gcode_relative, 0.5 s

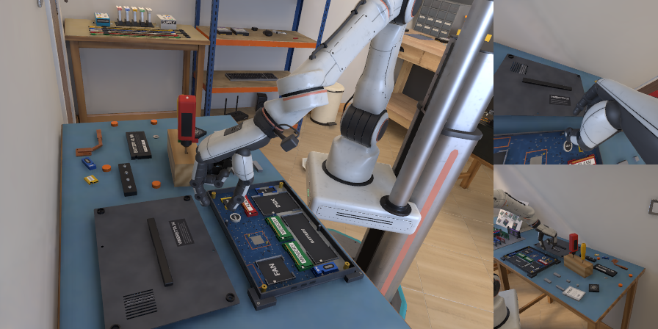R 429 418 876, -2 4 -100, 100 1 -2, 19, tips 21 38 176, 21 95 178, 9 61 105, -14 57 93, -30 55 84. Base. Camera 361 1015 1345, 3 -85 -52, -99 -11 13

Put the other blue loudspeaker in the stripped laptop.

G91 G1 X112.1 Y-26.0 Z7.2 A2.7 B0.1 C-20.7 S19.2
M100 (index) 1.4 -0.6 0.1
